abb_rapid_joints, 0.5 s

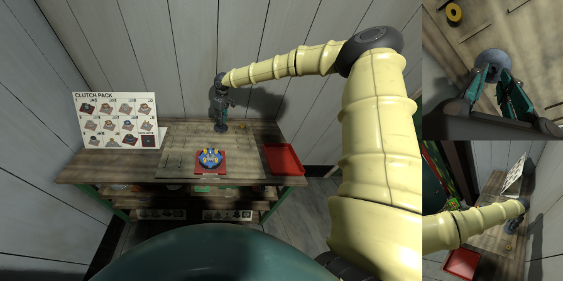R joints 119 27 49 91 -63 -65 9, 820 -131 880, 0 0 -100, -63 78 0, 28. Torso joints 543. Base. Head -5 45. Camera 131 -8 1395, 71 -7 -71, -9 -100 0
MoveAbsJ [118.7,27.3,48.5,90.6,-62.5,-65.1,8.8], vmax, fine, tool0;
g_MoveTo 27.7;
Set_torso [543.4];
Set_base [0.0,0.0,0.0];
Set_head [-5.4,44.8];

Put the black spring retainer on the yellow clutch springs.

MoveAbsJ [117.8,27.3,47.3,91.5,-63.5,-63.0,9.4], vmax, fine, tool0;
g_MoveTo 43.7;
Set_base [0.1,0.0,0.0];
